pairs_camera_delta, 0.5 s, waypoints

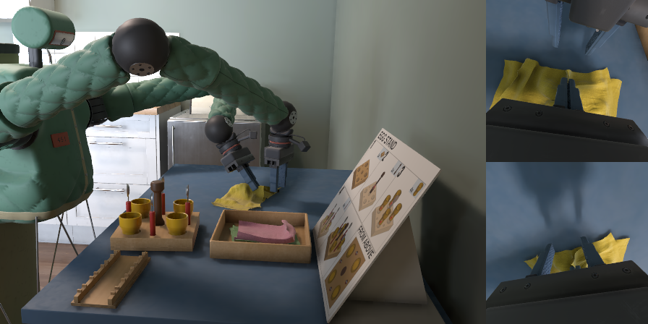R 105 69 1385, -3 97 24, -47 20 -86, 52. L 36 73 1419, 53 84 -10, -47 19 -86, 2. Base. Camera 419, 2 -98 -22

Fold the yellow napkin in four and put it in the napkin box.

R: position x=+0 y=+0 z=+0 | L: position x=-17 y=-9 z=+7 rotation rx=-0.4 ry=-0.1 rz=+0.1 grip=+3 | base forward=+0 left=+0 turn_left=+0.0
